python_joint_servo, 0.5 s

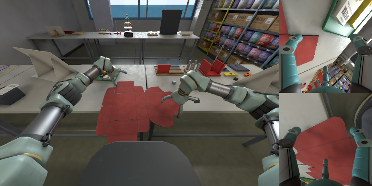R joints 78 48 -79 112 -141 106 81, 506 -227 29, 21 3 -98, -61 79 -11, 140, tips 0 -78 147, 68 39 147, -67 39 147. L joints 78 20 -67 49 -141 69 58, 799 191 64, 62 -11 -78, 55 77 32, 138, tips 0 78 147, 66 -37 147, -68 -39 146. Torso joints 246. Base. Head 0 42. Camera 108 -1 507, 73 0 -68, 0 -100 0
right.servo_j([1.364, 0.838, -1.381, 1.963, -2.455, 1.856, 1.420])
right.gripper.move(0.140)
right.move_thumb(0.000, -0.078, 0.147)
right.move_index(0.068, 0.039, 0.147)
right.move_middle(-0.067, 0.039, 0.147)
left.servo_j([1.367, 0.344, -1.176, 0.850, -2.456, 1.207, 1.014])
left.gripper.move(0.138)
left.move_thumb(0.000, 0.078, 0.147)
left.move_index(0.066, -0.037, 0.147)
left.move_middle(-0.068, -0.039, 0.146)
torso.move(0.246)
base.move(0.000, 0.000, 0.000)
head.move(0.000, 0.742)

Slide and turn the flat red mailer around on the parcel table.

right.servo_j([1.360, 0.811, -1.362, 1.846, -2.476, 1.780, 1.373])
right.move_index(0.067, 0.039, 0.147)
left.servo_j([1.382, 0.377, -1.208, 0.849, -2.419, 1.312, 0.964])
left.gripper.move(0.142)
left.move_thumb(0.000, 0.078, 0.146)
left.move_index(0.070, -0.041, 0.146)
left.move_middle(-0.067, -0.039, 0.146)
base.move(0.000, 0.000, -0.001)
